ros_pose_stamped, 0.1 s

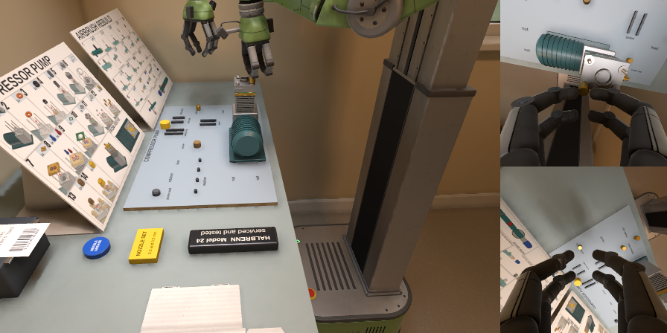R 492 -255 1009, 0 0 -100, -87 49 0, 26, tips 18 -21 147, 18 21 147, -18 21 147, -18 -21 147. L 325 -7 1003, -12 -2 -99, 18 -98 0, 14, tips 18 15 131, 18 -15 131, -18 -15 131, -18 14 131. Base. Camera 390 846 1278, -4 -83 -55, -100 5 0
right_pose: {position: {x: 0.4924, y: -0.2551, z: 1.0093}, orientation: {x: 0.503, y: -0.864, z: 0.000, w: 0.001}}
right_gripper: {position: 0.0263}
right_thumb: {thumb_x: 0.0185, thumb_y: -0.0211, thumb_z: 0.1469}
right_index: {index_x: 0.0184, index_y: 0.0212, index_z: 0.1469}
right_middle: {middle_x: -0.0184, middle_y: 0.0212, middle_z: 0.1465}
right_ring: {ring_x: -0.0184, ring_y: -0.0209, ring_z: 0.1465}
left_pose: {position: {x: 0.3247, y: -0.0075, z: 1.0026}, orientation: {x: 0.994, y: 0.092, z: -0.060, w: 0.003}}
left_gripper: {position: 0.0138}
left_thumb: {thumb_x: 0.0184, thumb_y: 0.0149, thumb_z: 0.1306}
left_index: {index_x: 0.0184, index_y: -0.0149, index_z: 0.1308}
left_middle: {middle_x: -0.0184, middle_y: -0.0147, middle_z: 0.1309}
left_ring: {ring_x: -0.0184, ring_y: 0.0145, ring_z: 0.1307}
base: {forward: 0.0000, left: 0.0000, turn_left: 0.000}

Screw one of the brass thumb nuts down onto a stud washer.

right_pose: {position: {x: 0.4923, y: -0.2549, z: 1.0095}, orientation: {x: 0.503, y: -0.864, z: 0.000, w: 0.001}}
right_thumb: {thumb_x: 0.0185, thumb_y: -0.0207, thumb_z: 0.1462}
right_index: {index_x: 0.0184, index_y: 0.0220, index_z: 0.1467}
right_middle: {middle_x: -0.0184, middle_y: 0.0215, middle_z: 0.1464}
right_ring: {ring_x: -0.0184, ring_y: -0.0207, ring_z: 0.1463}
left_pose: {position: {x: 0.3287, y: -0.0163, z: 1.0021}, orientation: {x: 0.933, y: 0.354, z: -0.057, w: 0.023}}
left_gripper: {position: 0.0136}
left_thumb: {thumb_x: 0.0184, thumb_y: 0.0145, thumb_z: 0.1306}
left_index: {index_x: 0.0184, index_y: -0.0146, index_z: 0.1309}
left_middle: {middle_x: -0.0184, middle_y: -0.0149, middle_z: 0.1308}
left_ring: {ring_x: -0.0184, ring_y: 0.0147, ring_z: 0.1306}
